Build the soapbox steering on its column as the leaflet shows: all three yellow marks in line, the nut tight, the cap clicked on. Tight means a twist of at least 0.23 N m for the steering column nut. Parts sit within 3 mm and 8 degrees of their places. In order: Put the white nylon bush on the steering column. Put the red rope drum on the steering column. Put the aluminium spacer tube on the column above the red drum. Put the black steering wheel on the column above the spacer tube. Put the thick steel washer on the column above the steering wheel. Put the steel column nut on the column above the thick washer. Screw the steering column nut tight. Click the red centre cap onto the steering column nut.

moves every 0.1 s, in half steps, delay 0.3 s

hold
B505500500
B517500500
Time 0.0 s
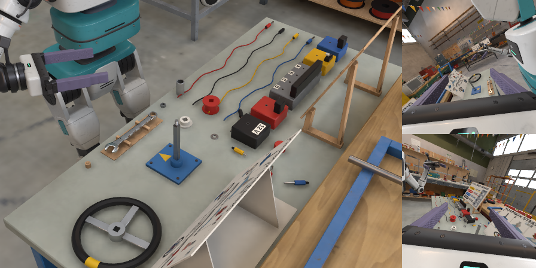C544 R443672490591507542542488410128e347711512 L507647604461507408415537538128e513714675

B528500500
B530500500
B520500500
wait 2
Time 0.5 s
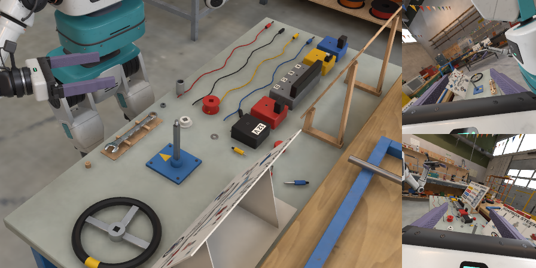C544 R450672484591507541542488410128e352711507 L513647598462507408415537538128e517714670

hold
hold
hold
hold
L499514482506498500460
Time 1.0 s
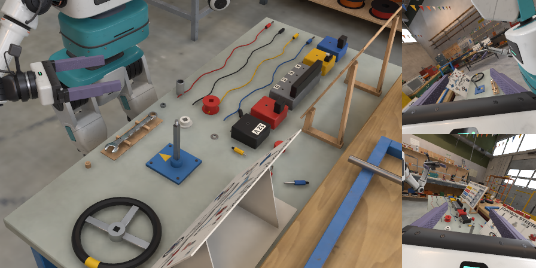C544 R452672482591507542542488410128e355711504 L515647596461507408415537538128e521714667

L499528462512494500460
L500540446516492503460
L498550436518490503460
L498558426522488503460
L497564420524486503470
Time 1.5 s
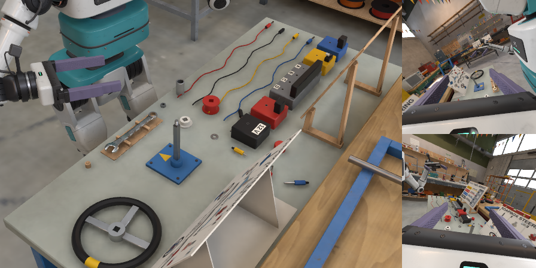C544 R452672482591507542542488410128e355711504 L515653589465514408414533538102e521714668

L495568420526486503500
L494568422526486503500
L494570422526486503500e534468487
L490570424526486501500e537472467
L488570426526486501500e538476449
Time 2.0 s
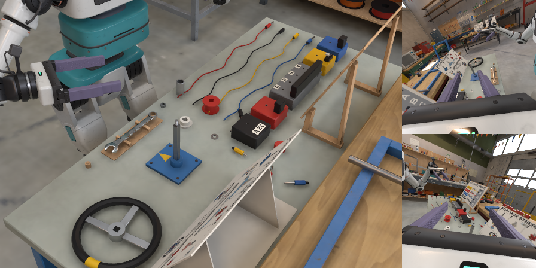C544 R452672482591507542542488410128e355711504 L514668569474532409409523535054e523711670

L486572428526486503500e532488433
L484576429526486503500e523502419
L480578435526486503500e511510412
L472580443526486503500
L466584449526486503500
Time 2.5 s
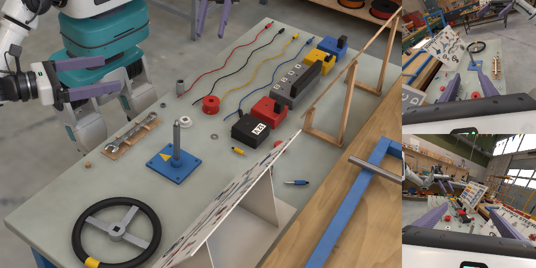C544 R452672482591507542542488410128e355711504 L511689548484554418405514528054e532704660

L463586455526486503500
L463588459526486503500
L467592463526486503500
L471594467526486503500
L479592469524488501500
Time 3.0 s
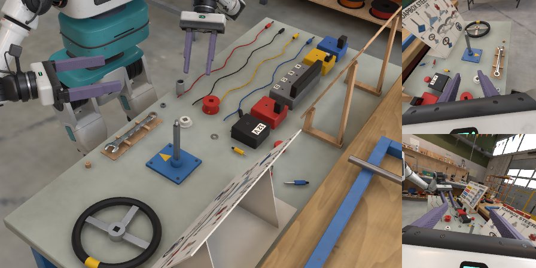C544 R452672482591507542542488410128e355711504 L502712534492573432402505518054e532708637

L485588474522490501500
L491568482518492503500
L494544490512494502500
L498520496
hold
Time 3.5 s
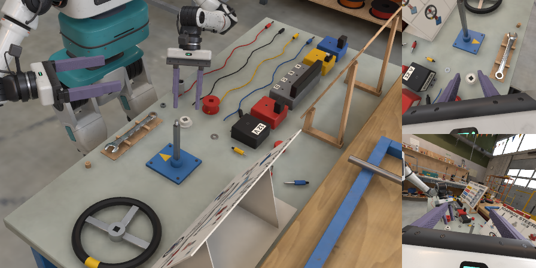C544 R452672482591507542542488410128e355711504 L496737525497587450400501507054e524713621

hold
L500514502500506500494
L500528502500510500500
L500532504500512500500e495512518
L498528504500512500504
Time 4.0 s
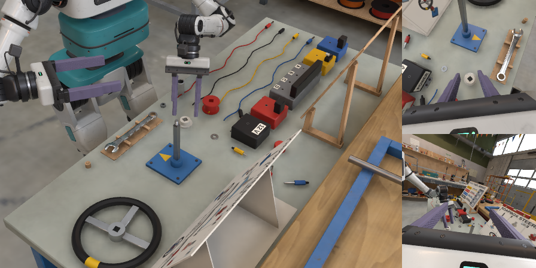C544 R452672482591507542542488410128e355711504 L495741524497588453400500506054e523714619

L500516502500508500500
hold
hold
L498500500500500500460
L498500500500500500460
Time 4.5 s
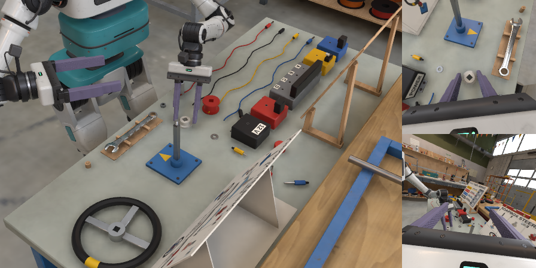C544 R452672482591507542542488410128e355711504 L495748525493588454401500515048e522716623

L500500500500500500460
hold
L500500500500500500460
L500500500500500500490
L500500500500500500490
L500500500500500500490
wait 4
L500486496500498500500
L502468488500494500500
L503444476500490500500
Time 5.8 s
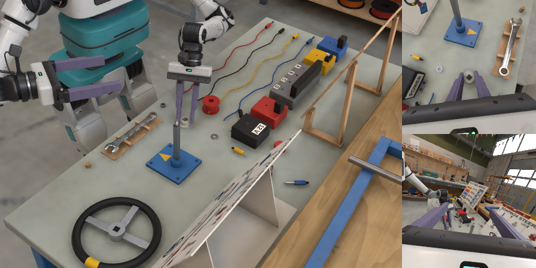C544 R452672482591507542542488410128e355711504 L495748525493588454401500515030e522716623

L505424468500486500500
L503414460500484500500
L502414452500484500500e502444426
L500416446500482498500e502430424
L498420440500482498500e494430426
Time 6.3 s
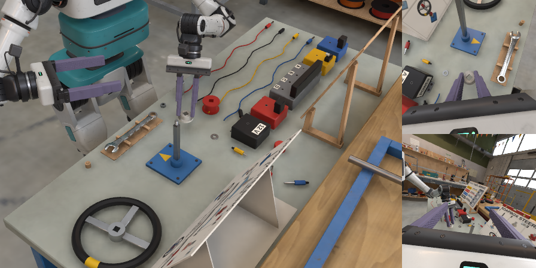C544 R452672482591507542542488410128e355711504 L496736520496588453400500508030e523711614

L494428432498484500500e492422430
L490434426498484500500e482422431
L489440422498482500500
L487448420498482500500
L487458418498484500500e454428442
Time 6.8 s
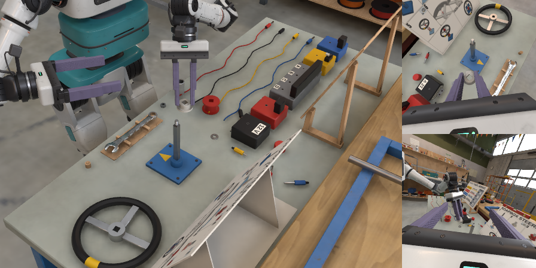C544 R452672482591507542542488410128e355711504 L495714505504589454400500491030e522692594

L489470422498484500500e453430452
L494494450498486500500
L497518480496490500500
L502520494e504506502
hold
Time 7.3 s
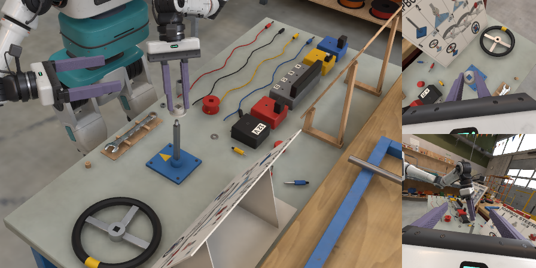C544 R452672482591507542542488410128e355711504 L491701482512589456404500474030e507671575

hold
hold
L500510500
L500518500
L500522500
